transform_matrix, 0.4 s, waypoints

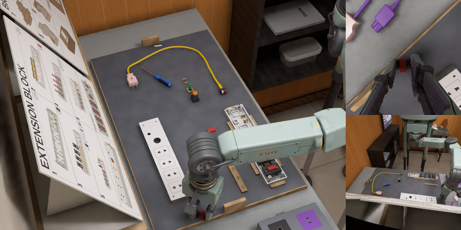R 754 290 39, 0 0 -100, 75 -66 0, 24. Base. Camera 972 861 1124, -17 -63 -76, -96 28 -2
matrix: 0.661 0.750 -0.005 0.754 0.750 -0.661 0.000 0.290 -0.003 -0.003 -1.000 0.039; gripper: 0.024
base: 0.000 0.000 0.000

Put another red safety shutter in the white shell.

matrix: 0.661 0.750 -0.005 0.754 0.750 -0.661 0.001 0.291 -0.002 -0.004 -1.000 0.037; gripper: 0.007
